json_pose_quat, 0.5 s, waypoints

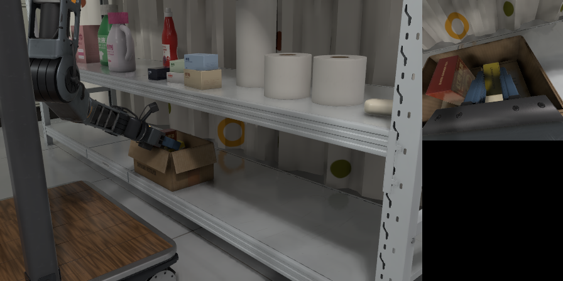R 633 137 237, 88 -2 -48, -3 -100 -2, 31. Camera -89 -991 631, 59 76 -28, 78 -62 -2
{"arm": {"position": [0.633, 0.137, 0.237], "rotation": [0.001, 0.861, -0.017, 0.508], "gripper": 0.031}}

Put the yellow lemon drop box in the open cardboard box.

{"arm": {"position": [0.652, 0.137, 0.241], "rotation": [-0.010, 0.904, -0.006, 0.426], "gripper": 0.001}}
